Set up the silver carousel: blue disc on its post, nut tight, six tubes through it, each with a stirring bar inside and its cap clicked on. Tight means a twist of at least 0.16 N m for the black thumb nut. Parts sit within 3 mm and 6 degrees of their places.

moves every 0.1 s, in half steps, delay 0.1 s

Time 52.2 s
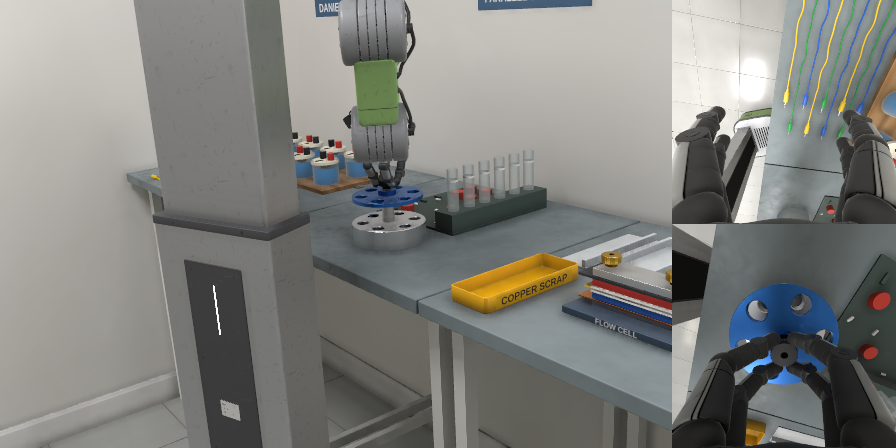C517 R519596635500600500556500583007t519489645i518512645m482510645r482491645e514558562 L407578740500600500575500566126t518574647i518426647m482426647r482574647e427536668

hold
hold
Rt500506498i500491497m500492497r500508497
R501498496500498500500t500502499i500497499m500497499r500503499
R501498496500496500500t500499500i500501500m500501500r500499500
R501498498500492500500i500501500m500501500
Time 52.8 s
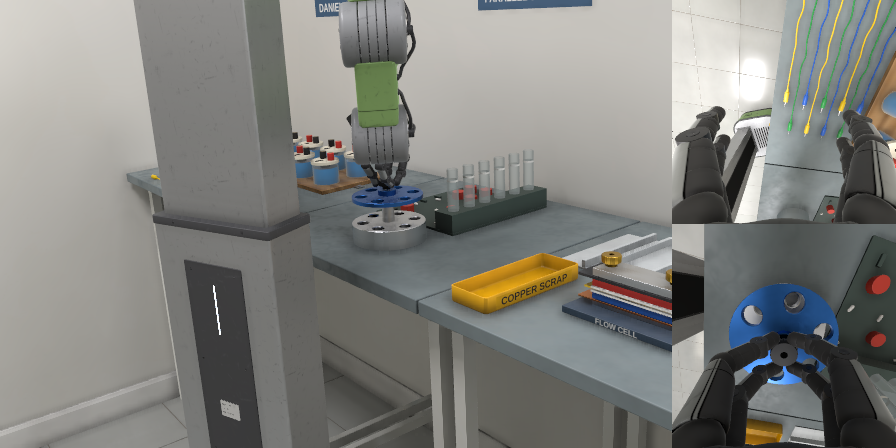C517 R519596635500600500563500577009t519488646i518513646m482510645r482490645e514559562 L407578740500600500575500566126t518574647i518426647m482426647r482574647e427536668

R499500498500478500500t500498500i500501500m500502500r500498500
R499500498500458500500t500498500i500502500m500502500
R501498498500428500500t500497500i500503500m500504500r500497500
R501500498500402500500i500502499r500498499
R499500498500390500500
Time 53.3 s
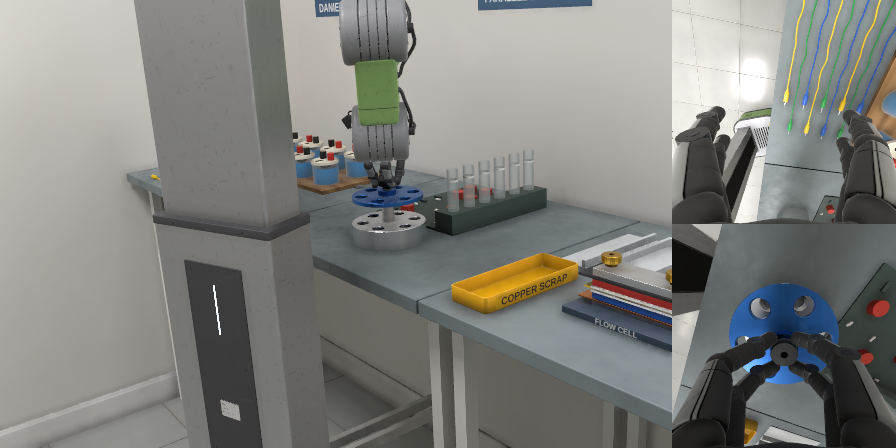C517 R519596635500600500527500596016t519484646i518516646m482514645r482487645e514557562 L407578739500600500575500566126t518574647i518426647m482426647r482574647e427536668

R499500496500386500500t499499500i500501500m500502500r500497500
R501500496500386500500t499498500i500501501m500503501r500497501
R501500498500388500500
R501498498500388500500
R501498498500386500500t500499501i500501501m500501501r500498501
